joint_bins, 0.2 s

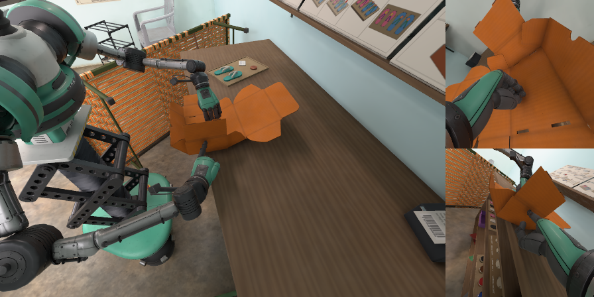R joints 12 47 -9 97 103 -62 -70, 475 -222 810, 16 38 -91, 35 84 41, 0, tips 39 83 86, 30 146 94, 6 40 64, -10 38 58, -22 38 54. L joints 52 31 -50 88 79 -64 -46, 522 30 817, 5 -11 -99, -16 98 -11, 0, tips 14 -54 119, 22 -54 125, 5 -42 119, -13 -55 121, -27 -57 109. Torso joints 231. Base. Camera 476 -617 1369, 10 66 -75, 98 -20 -4

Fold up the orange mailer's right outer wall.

139 124 121 122 128 120 125 0 128 128 128 124 129 127 128 128 128 128 128 128 128 128 128 128 128 128 128 128 128 128 1 128 128 128 128 128 128 128 128 128 128 128 128 128 128 128 128 128 128 128
